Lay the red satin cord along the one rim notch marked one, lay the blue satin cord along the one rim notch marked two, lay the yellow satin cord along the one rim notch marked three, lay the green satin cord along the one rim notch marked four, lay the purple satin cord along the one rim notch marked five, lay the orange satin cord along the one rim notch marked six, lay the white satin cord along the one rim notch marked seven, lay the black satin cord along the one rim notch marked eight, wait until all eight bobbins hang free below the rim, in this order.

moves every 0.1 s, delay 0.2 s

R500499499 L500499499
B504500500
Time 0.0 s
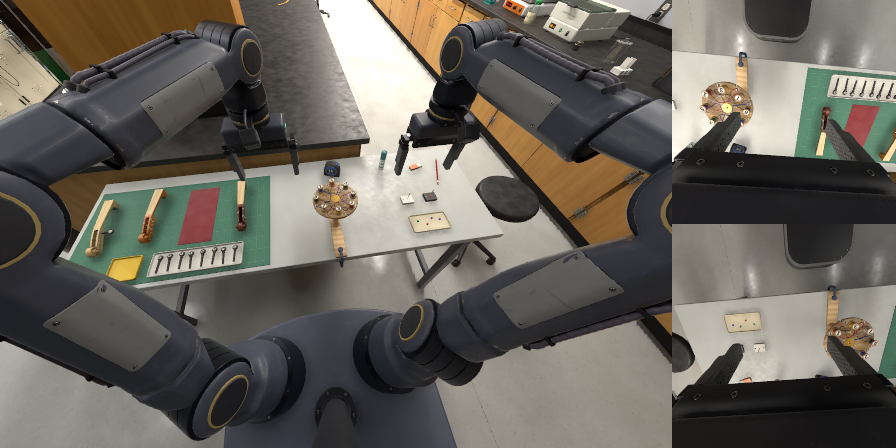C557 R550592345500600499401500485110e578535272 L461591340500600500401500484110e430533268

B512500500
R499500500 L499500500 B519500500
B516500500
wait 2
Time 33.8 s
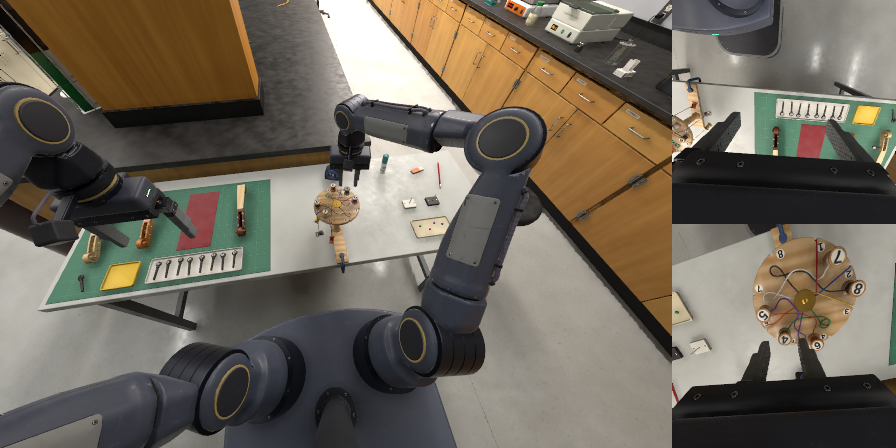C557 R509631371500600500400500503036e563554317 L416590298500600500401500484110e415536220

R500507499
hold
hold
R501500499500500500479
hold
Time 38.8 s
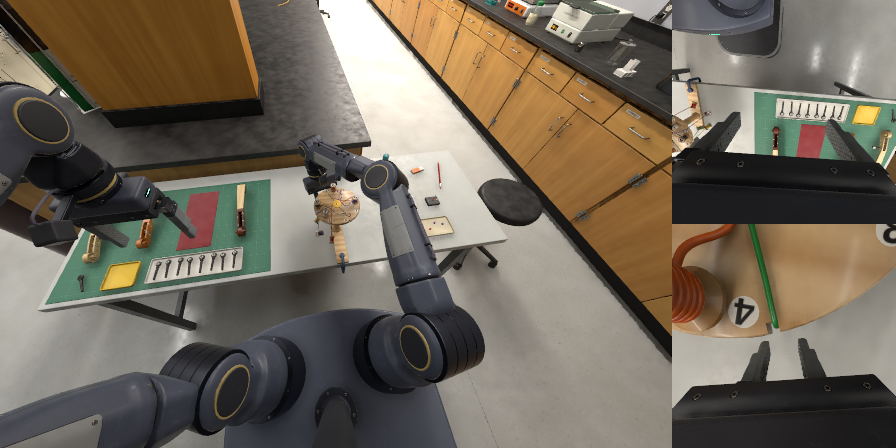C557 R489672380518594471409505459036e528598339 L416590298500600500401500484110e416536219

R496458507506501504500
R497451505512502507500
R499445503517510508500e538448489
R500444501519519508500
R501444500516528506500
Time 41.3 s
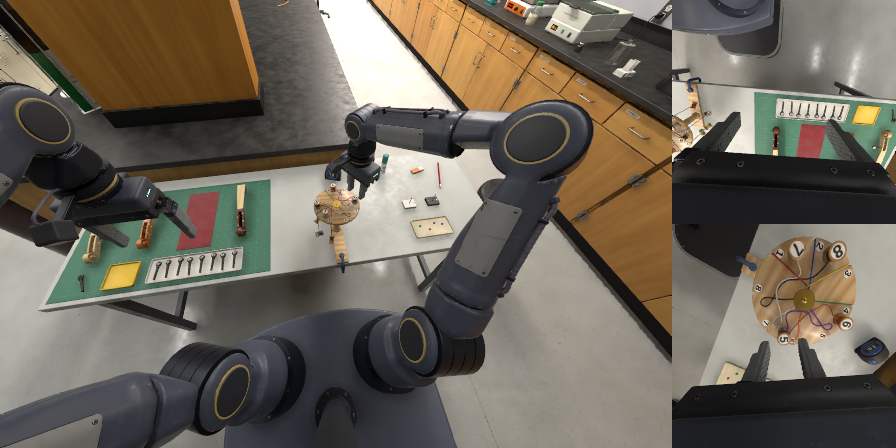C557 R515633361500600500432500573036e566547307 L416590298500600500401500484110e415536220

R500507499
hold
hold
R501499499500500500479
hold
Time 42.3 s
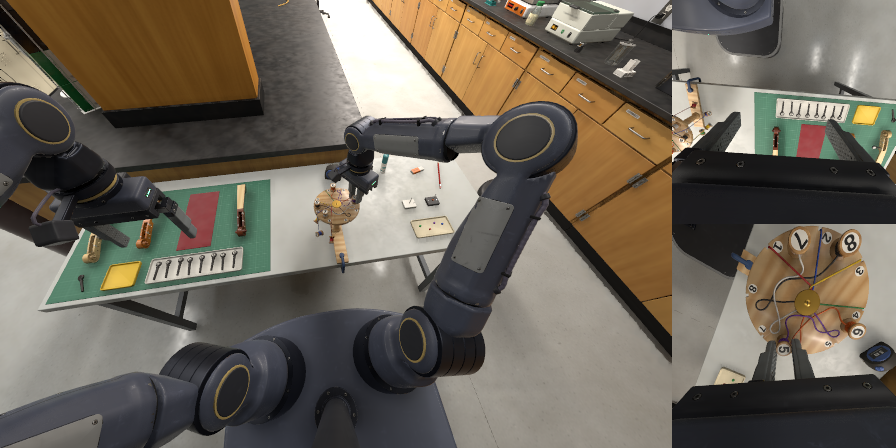C557 R515639361500600500432500573019e565549310 L416590298500600500401500484110e415536220

R500481499
R498468502501497500500
R495460506501493500500e499496495
R488461516501489499500e494503506
R481473528502486499500
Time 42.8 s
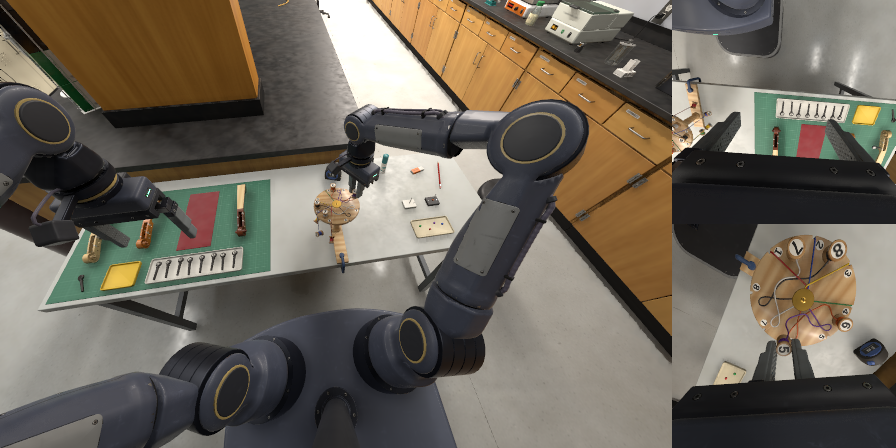C557 R514632362500600500431500572019e565547308 L416590298500600500401500484110e415536220

R481486539502484499500
R488496546503482499500
R498505548503482499500
R505512548503482498500
R509517545503484498500
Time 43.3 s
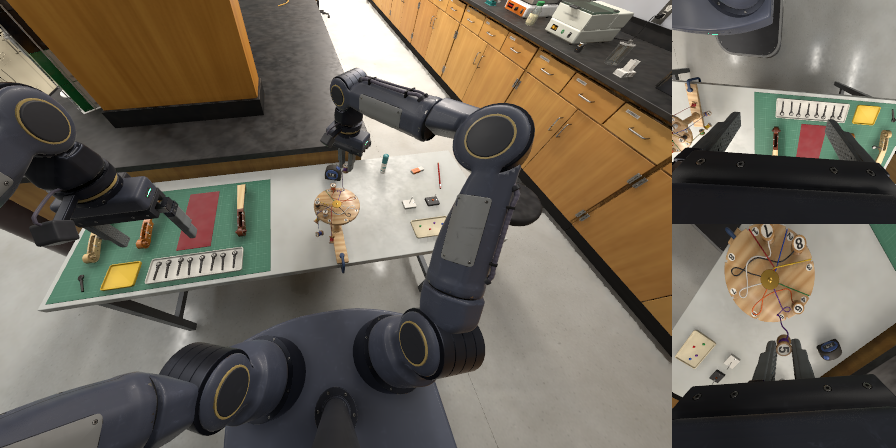C557 R507620377501600503415499552019e558553317 L416591298500600500401500484110e416536220

R512522542503486498500
R512522536503489499500
R511519528502492499500
R507513518502495500500
R504506508501498500500
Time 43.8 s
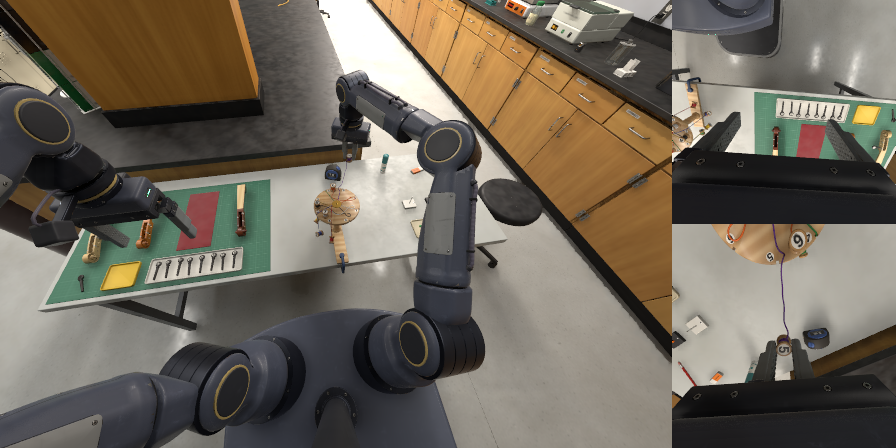C558 R511630401502600507404500527019e551567329 L416590298500600500401500484110e415536219

hold
hold
hold
hold
hold
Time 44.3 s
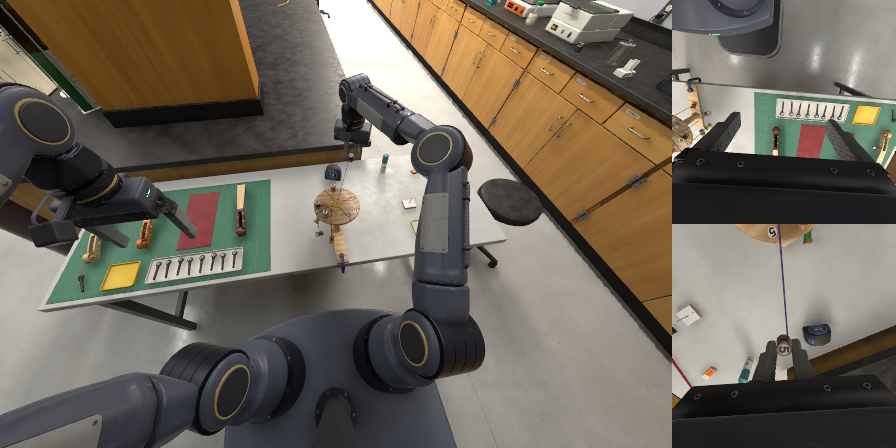C557 R513632404502600508403500524019e550571331 L416590298500600500401500484110e415536219

R501512501499500500500
R502526503498500501500e500518510
R502539503496500501500e500525512
R500543500495500502500e499526512
R499544494493500502500e499525510
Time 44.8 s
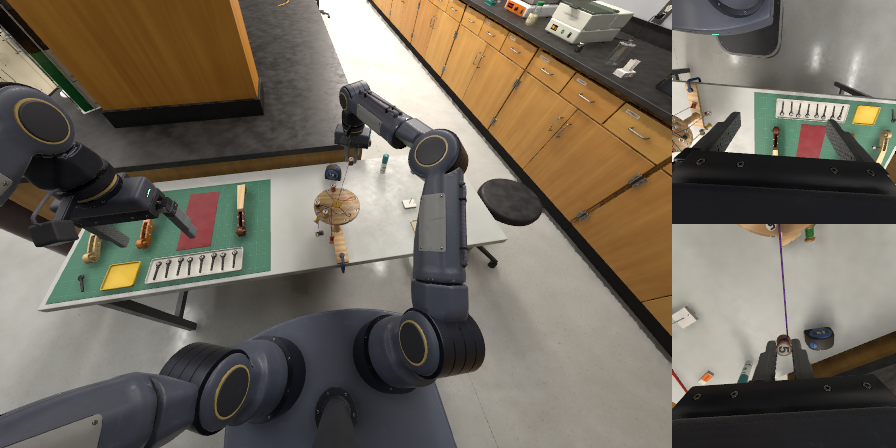C557 R513639405501600506403500524019e550574333 L416590298500600500401500484110e416535220

R498543487492500502500e501524509
R496542479489500503500
R494538473487500503500
R493532466485500503500
R491527462485500504500
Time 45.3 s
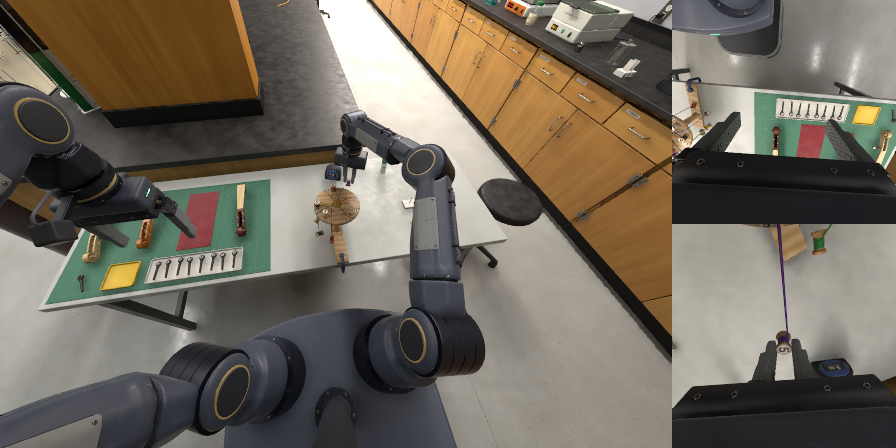C557 R511661399497599490403500524019e550586338 L416590298500600500401500484110e415536219

R492519462487500504500
R493511466489500503517
R496504479493500501500
R498500491
hold
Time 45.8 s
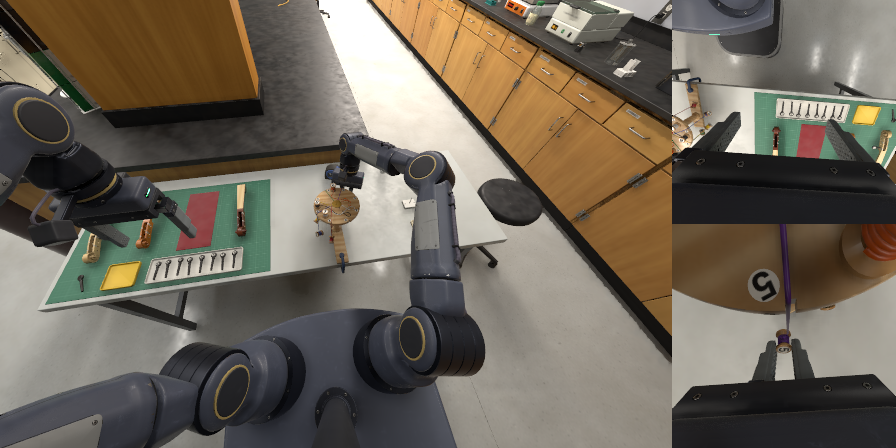C557 R507672383492594468403500524019e553592339 L416590298500600500401500484110e415536219

hold
hold
hold
R501486503
R503473507502500500500
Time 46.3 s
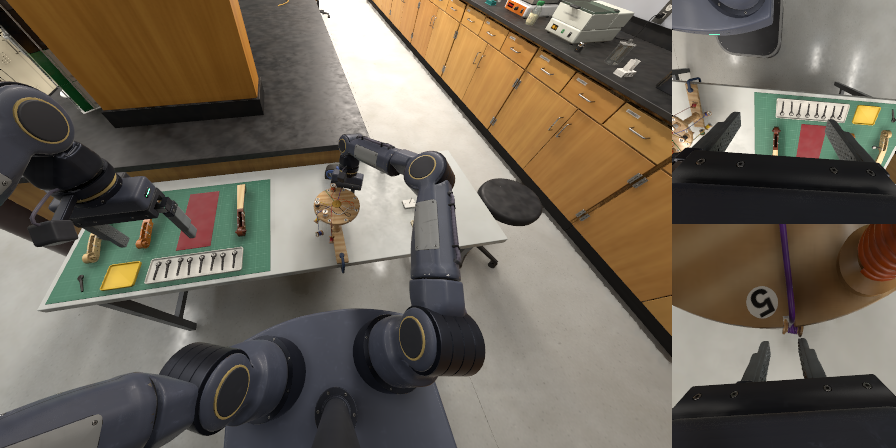C557 R507672382492594467403500524036e553592339 L416590298500600500401500484110e415536219

R503460508507500499500
R502453506513500497500e509464488
R501450503517500496500
R501451501518499496500
R501449500516499496500
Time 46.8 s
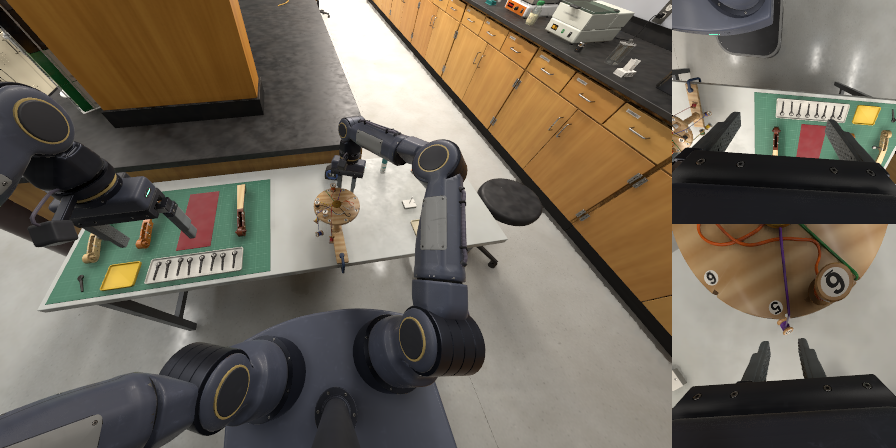C558 R508655385495598479403500524036e555582336 L416590298500600500401500484110e415536219

R498449498512500497500
R490455489507500498500
R482466480
R479485477
R481499479e497497498
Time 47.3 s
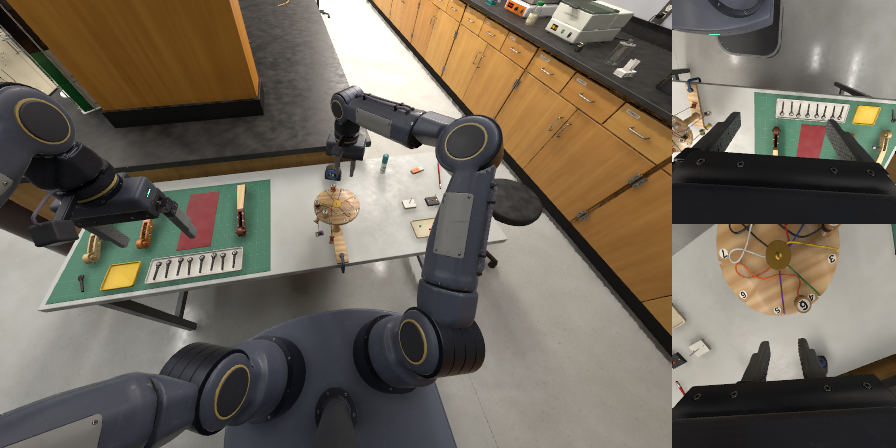C557 R505631383500600500403500523036e557562325 L416590298500600500401500484110e415536220

R489504487
hold
hold
R500499499
hold
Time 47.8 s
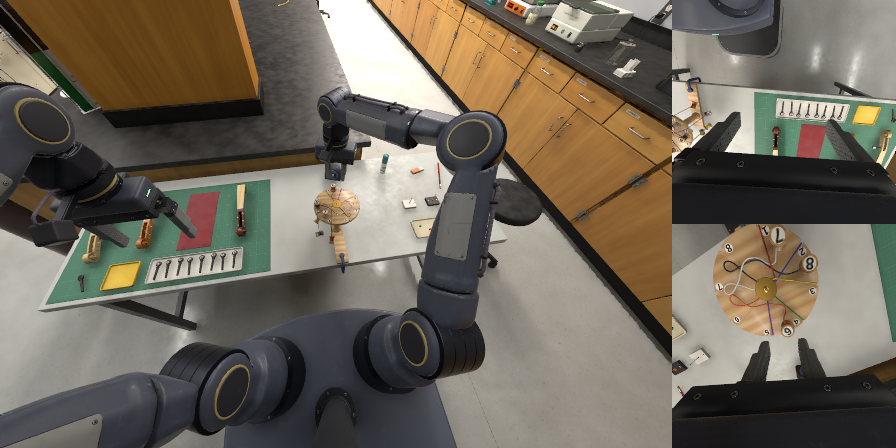C557 R499630376500600500403500523036e555559323 L416590298500600500401500484110e415536220

hold
R497504495
R494508492
R495513493
R498516496
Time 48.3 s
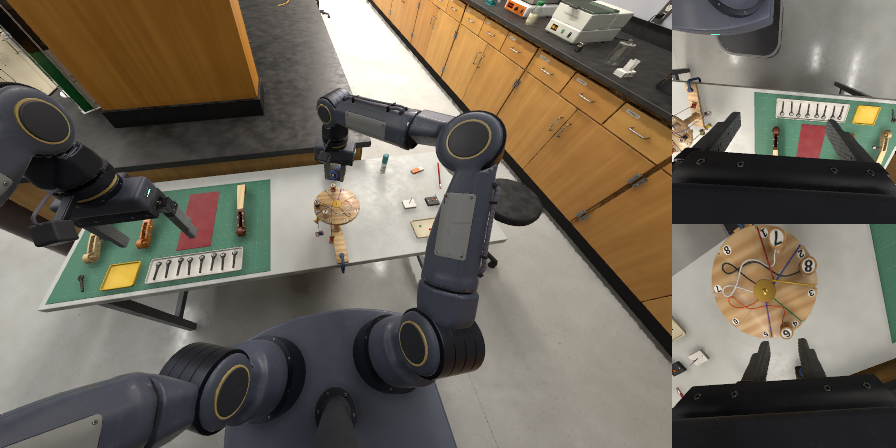C557 R498631375500600500403500523036e555559323 L416590298500600500401500484110e415536220

R501516498
R501514499
hold
R500502499
hold
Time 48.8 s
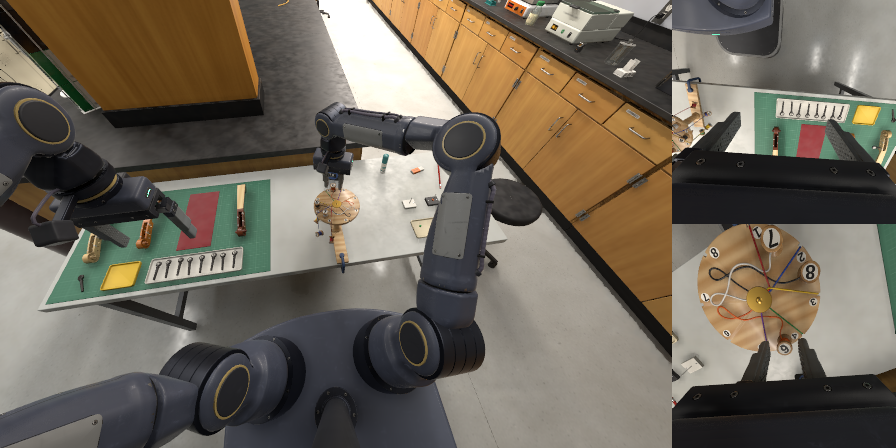C557 R497638374500600500403500523036e555561324 L416590298500600500401500484110e415536220

R500499499500499501479
hold
R501499499500500500500
hold
hold
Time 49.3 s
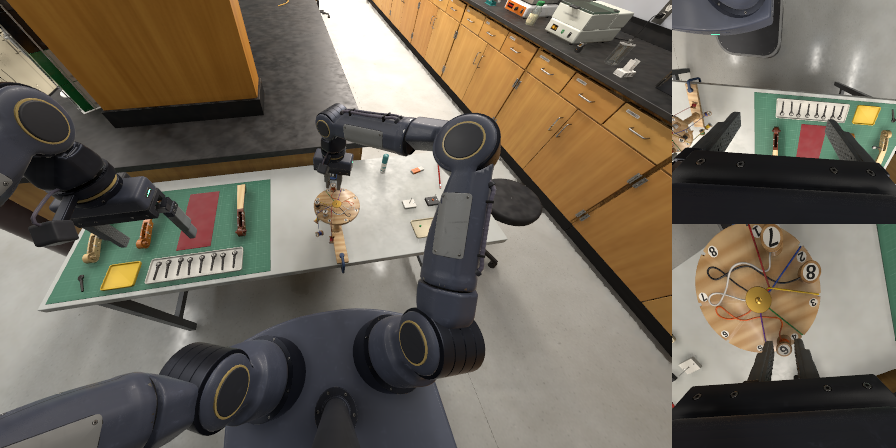C557 R497639374500600500402500522020e555561324 L416590298500600500401500484110e415536220

hold
R500493499500500500495
R500481499500501500500
R504468498500504500500
R510459495500509500500
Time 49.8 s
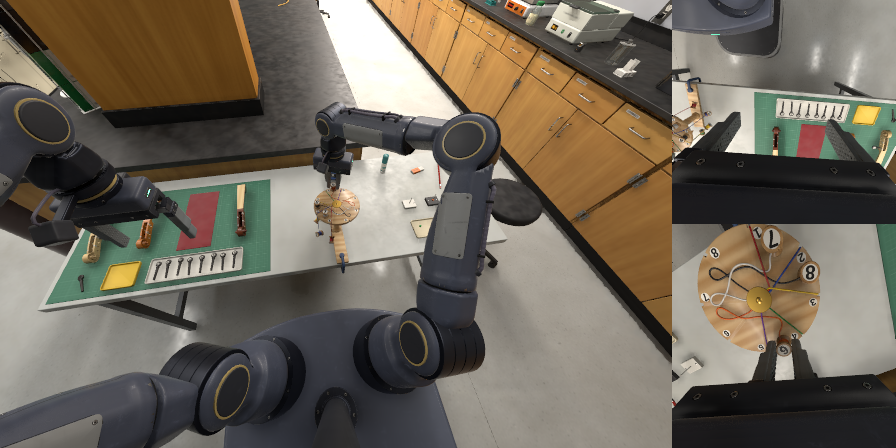C557 R497637374500600500403500523019e555561324 L416590298500600500401500484110e415536219

R519462491500514500500
R529472488500517500500
R537485490500518500500e524487481
R540493495499518500500
R538500503499518500500
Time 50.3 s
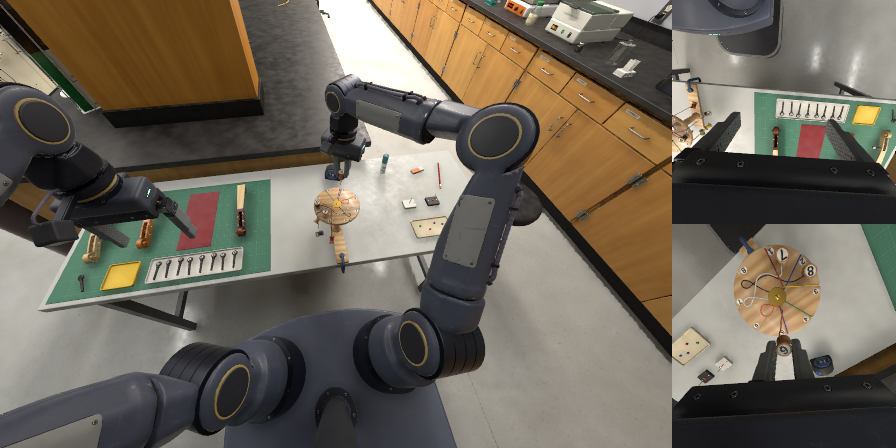C557 R504621372500600500408500539019e559552316 L416590298500600500401500484110e416536220

R536504509500518500500
R535508514500518500500
R534512516500517500500
R534516517500518500500
R534520519501517500500
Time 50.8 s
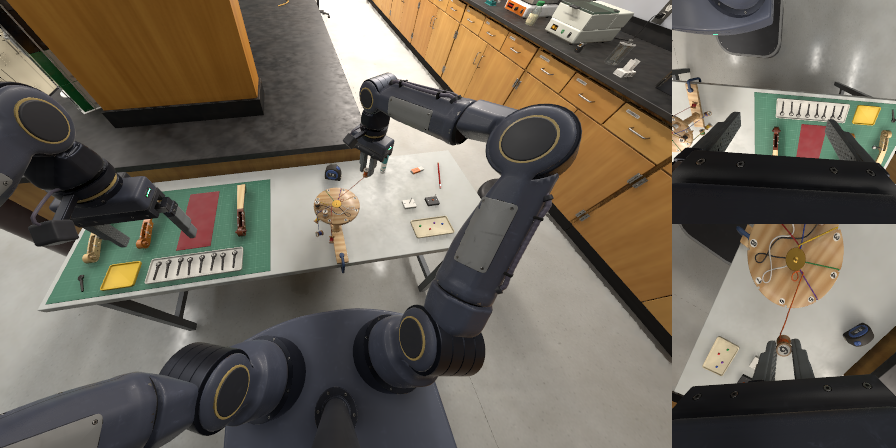C557 R523621374500600500425500567019e568550311 L416590298500600500401500484110e415536220

R530520518501514500500
R525518515500510499500
R516511509500506499500
R508506504500503500500
hold
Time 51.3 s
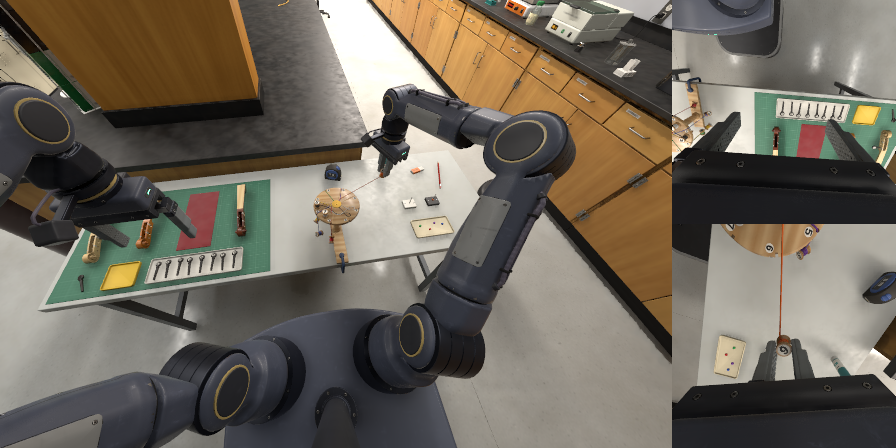C557 R539632383500600499446500584019e571554314 L416590298500600500401500484110e415536220

hold
hold
hold
hold
R503512500e505507505
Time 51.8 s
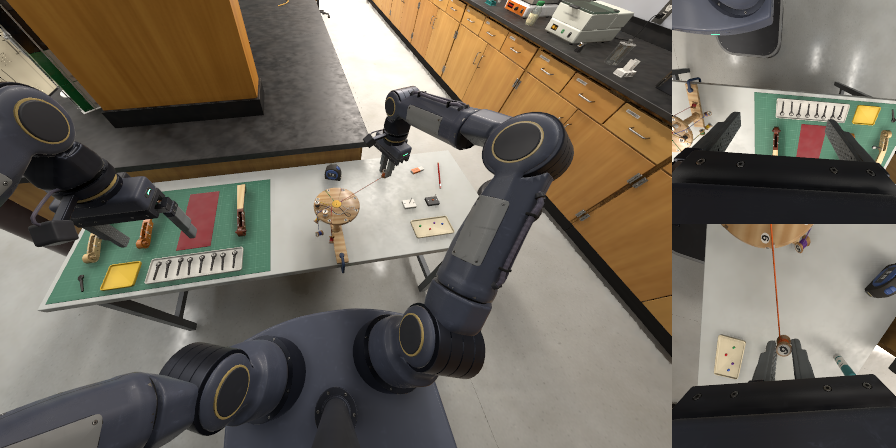C557 R540633384500600500448500585019e571555314 L416590298500600500401500484110e415536220

R504526501500500501500
R504539501499500502500
R500542499499500503500
R495544496498500504500
R490544492497500505500
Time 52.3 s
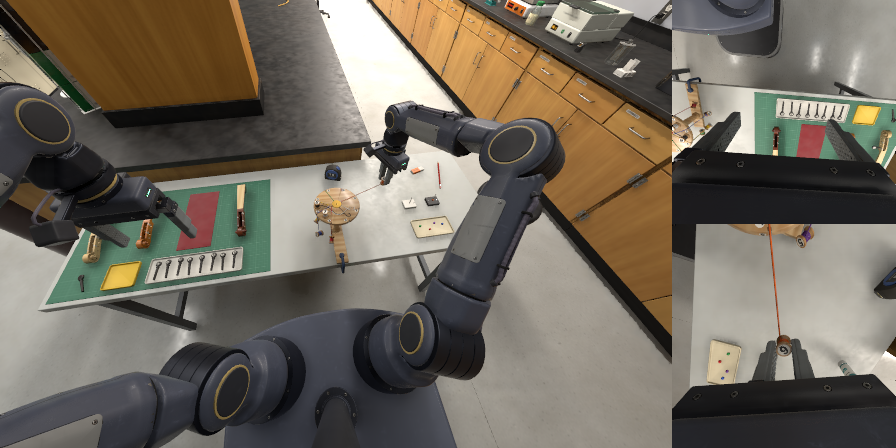C557 R541642385498600499448500585019e573559317 L416590298500600500401500484110e415536220

R483542489495500508500
R477539486494500510500e507526514
R471533482493500511500
R468527480493500511500
R468519480494500511500
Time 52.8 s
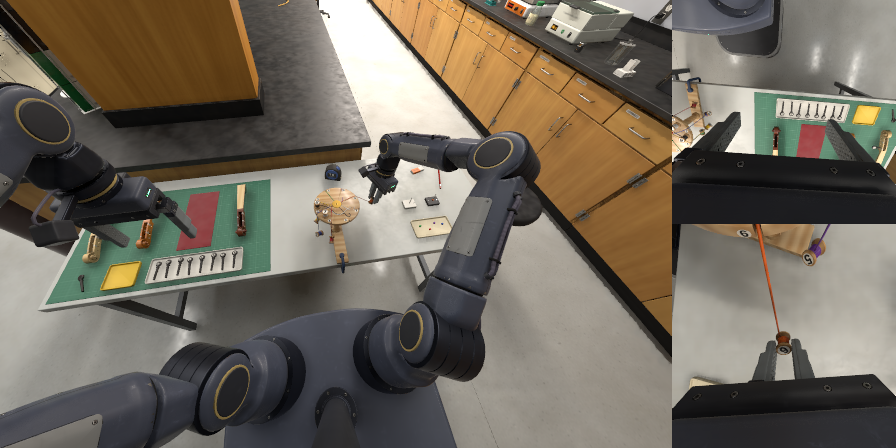C557 R533665380485598490448500585019e575570324 L416590298500600500401500484110e415536220

R473511482495500509517
R483504488497500506500
hold
hold
hold
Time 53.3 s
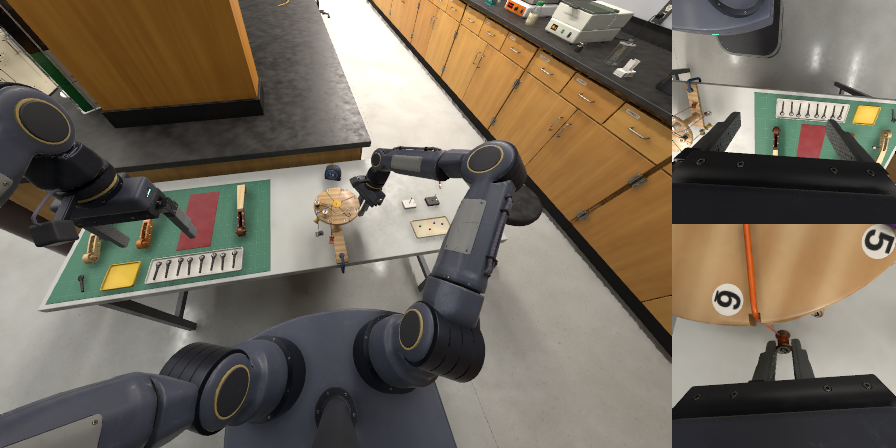C557 R520672372471594482448500585019e576577328 L416590298500600500401500484110e415536220

hold
hold
R500499499
hold
hold
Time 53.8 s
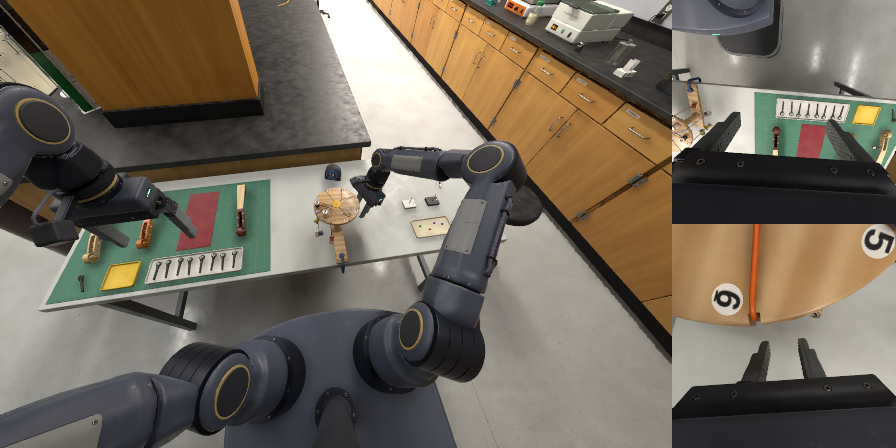C557 R520672372471594482448500585036e576577328 L416590298500600500401500484110e415536220

hold
R504486501500500499500
R507471503501500498500
R507456505505500493500
R505452503507499488500e489465483
